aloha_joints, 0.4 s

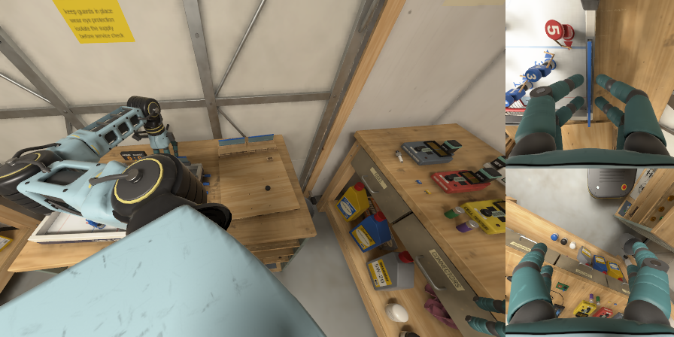R joints -19 134 35 127 -51 73 142, 357 -201 290, 0 0 -100, 0 100 0, 112, tips 19 -66 131, 19 66 131, -19 66 131, -19 -66 131. L joints 103 138 -104 98 -100 87 18, 111 649 102, -1 -1 -100, 56 83 -2, 15, tips 19 16 131, 19 -16 131, -19 -16 131, -19 16 130. Torso joints 768. Base. Head 53 50. Camera 97 64 604, 38 52 -77, 80 -60 0
[1.798, 2.405, -1.816, 1.710, -1.745, 1.519, 0.307, 0.14, 0.019, 0.016, 0.131, 0.019, -0.016, 0.131, -0.019, -0.016, 0.131, -0.019, 0.016, 0.130, -0.325, 2.337, 0.616, 2.216, -0.885, 1.277, 2.475, 1.00, 0.019, -0.066, 0.131, 0.019, 0.066, 0.131, -0.019, 0.066, 0.131, -0.019, -0.066, 0.131, 0.768, 0.000, 0.000, 0.000, 0.932, 0.872]

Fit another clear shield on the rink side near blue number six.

[1.786, 2.257, -1.719, 1.709, -1.723, 1.634, 0.453, 0.15, 0.019, 0.016, 0.131, 0.019, -0.017, 0.131, -0.019, -0.016, 0.131, -0.019, 0.016, 0.131, -0.327, 2.339, 0.617, 2.214, -0.885, 1.277, 2.475, 1.00, 0.019, -0.066, 0.131, 0.019, 0.066, 0.131, -0.019, 0.066, 0.131, -0.019, -0.066, 0.131, 0.768, 0.000, 0.000, 0.000, 0.929, 0.872]
